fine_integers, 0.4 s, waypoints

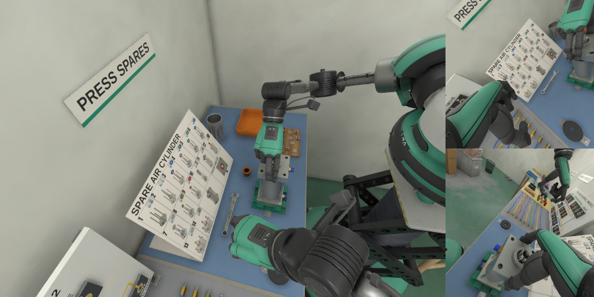R 428 53 196, -5 3 -100, 3 100 3, 83, tips 15 -2 126, 23 97 127, 6 95 126, -10 43 56, -22 42 51. L 439 322 265, 1 0 -100, -91 42 -1, 32, tips 16 -15 108, 16 -79 108, 6 -43 74, -10 -40 66, -21 -39 59. Base. Camera 426 465 729, 25 -63 -74, -96 -26 -10
42802,5263,19561,-452,-30931,-512,8284,1485,-207,12562,2330,9657,12684,593,9497,12568,-1012,4256,5579,-2214,4231,5086,43945,32216,26544,-16928,26360,-32,3159,1590,-1454,10756,1576,-7877,10771,627,-4349,7413,-953,-3991,6609,-2142,-3906,5948,0,0,0

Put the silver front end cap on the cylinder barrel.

42774,5301,19300,-452,-30937,-518,6761,1604,3229,12649,2233,8205,12857,596,7163,12257,-1024,4277,5567,-2162,4188,5115,43909,32216,26565,-16926,26357,-35,3161,1586,-1448,10762,1555,-7889,10772,629,-4350,7424,-956,-3983,6610,-2124,-3907,5952,14,-11,-5
